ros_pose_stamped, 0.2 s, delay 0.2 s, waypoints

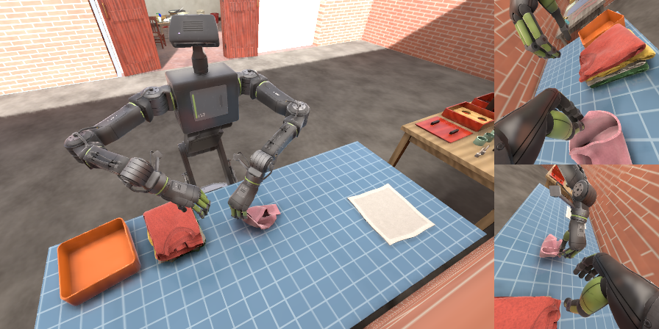R 510 -218 996, 3 7 -100, 41 91 7, 50, tips 15 14 124, 21 79 126, 4 79 125, -12 80 121, -28 82 110. L 525 -66 900, 0 1 -100, -36 93 1, 1, tips 14 -37 125, 20 -52 126, 3 -54 126, -13 -47 122, -27 -49 109. Base. Camera 990 -262 1607, -66 33 -68, 44 90 0
right_pose: {position: {x: 0.5097, y: -0.2184, z: 0.9961}, orientation: {x: 0.209, y: 0.977, z: 0.036, w: 0.006}}
right_gripper: {position: 0.0500}
right_thumb: {thumb_x: 0.0151, thumb_y: 0.0143, thumb_z: 0.1244}
right_index: {index_x: 0.0210, index_y: 0.0795, index_z: 0.1257}
right_middle: {middle_x: 0.0041, middle_y: 0.0791, middle_z: 0.1250}
right_ring: {ring_x: -0.0125, ring_y: 0.0797, ring_z: 0.1212}
right_little: {little_x: -0.0277, little_y: 0.0817, little_z: 0.1095}
left_pose: {position: {x: 0.5246, y: -0.0657, z: 0.8996}, orientation: {x: 0.184, y: -0.983, z: -0.003, w: 0.002}}
left_gripper: {position: 0.0008}
left_thumb: {thumb_x: 0.0141, thumb_y: -0.0372, thumb_z: 0.1251}
left_index: {index_x: 0.0203, index_y: -0.0525, index_z: 0.1260}
left_middle: {middle_x: 0.0033, middle_y: -0.0537, middle_z: 0.1262}
left_ring: {ring_x: -0.0128, ring_y: -0.0469, ring_z: 0.1218}
left_little: {little_x: -0.0275, little_y: -0.0491, little_z: 0.1094}
base: {forward: 0.0000, left: 0.0000, turn_left: 0.000}

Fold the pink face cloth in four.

right_pose: {position: {x: 0.5141, y: -0.1983, z: 0.9861}, orientation: {x: 0.205, y: 0.977, z: 0.054, w: 0.009}}
right_thumb: {thumb_x: 0.0151, thumb_y: 0.0142, thumb_z: 0.1244}
right_index: {index_x: 0.0210, index_y: 0.0795, index_z: 0.1256}
right_middle: {middle_x: 0.0042, middle_y: 0.0792, middle_z: 0.1250}
right_ring: {ring_x: -0.0124, ring_y: 0.0804, ring_z: 0.1211}
right_little: {little_x: -0.0278, little_y: 0.0819, little_z: 0.1095}
left_pose: {position: {x: 0.5246, y: -0.0433, z: 0.9396}, orientation: {x: 0.230, y: -0.973, z: -0.006, w: -0.001}}
left_gripper: {position: 0.0000}
left_thumb: {thumb_x: 0.0195, thumb_y: -0.0714, thumb_z: 0.1083}
left_index: {index_x: 0.0194, index_y: -0.0330, index_z: 0.1169}
left_middle: {middle_x: 0.0046, middle_y: -0.0429, middle_z: 0.1209}
left_little: {little_x: -0.0275, little_y: -0.0490, little_z: 0.1094}
base: {forward: -0.0001, left: 0.0000, turn_left: 0.000}
